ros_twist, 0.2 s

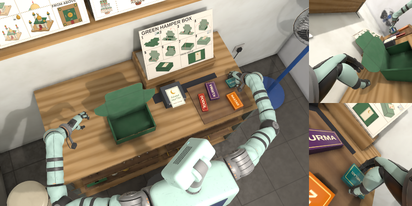R 542 -565 30, 0 0 -100, 100 10 0, 52, tips 13 6 105, 18 70 105, 3 70 106. L 539 314 193, 11 -41 -91, -65 66 -38, 32, tips 13 -17 105, 17 -62 106, 3 -62 105. Base. Camera -12 260 1604, 34 -20 -92, -37 -93 6

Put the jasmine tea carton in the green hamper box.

right_twist: {linear: {x: 0.001, y: -0.001, z: 0.142}, angular: {x: 0.00, y: 0.00, z: 0.00}}
right_gripper: {position: 0.034}
right_thumb: {thumb_x: 0.003, thumb_y: 0.051, thumb_z: -0.012}
right_index: {index_x: -0.005, index_y: -0.037, index_z: -0.009}
right_middle: {middle_x: 0.000, middle_y: -0.018, middle_z: -0.007}
left_twist: {linear: {x: 0.000, y: 0.000, z: 0.000}, angular: {x: 0.00, y: 0.00, z: 0.00}}
left_gripper: {position: 0.033}
left_thumb: {thumb_x: 0.000, thumb_y: 0.000, thumb_z: 0.000}
left_index: {index_x: 0.000, index_y: 0.000, index_z: 0.000}
left_middle: {middle_x: 0.000, middle_y: 0.000, middle_z: 0.000}
cmd_vel: {linear: {x: 0.000, y: 0.000}, angular: {z: 0.00}}
